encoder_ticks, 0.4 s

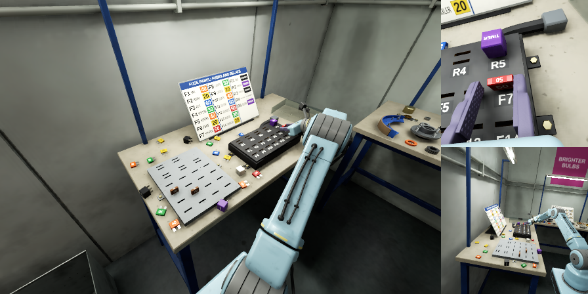R joints 74 55 3 65 51 73 48, 429 -624 61, 90 0 -44, 0 -100 0, 38. Torso joints 425. Base. Head -38 38. Camera 8 131 562, 61 -49 -62, -62 -78 0
2893,2675,2087,2787,2629,2873,2596,38,425,0,0,2048,1611,2485

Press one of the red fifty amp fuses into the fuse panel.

2894,2655,2081,2789,2597,2893,2591,0,425,0,0,2048,1612,2485
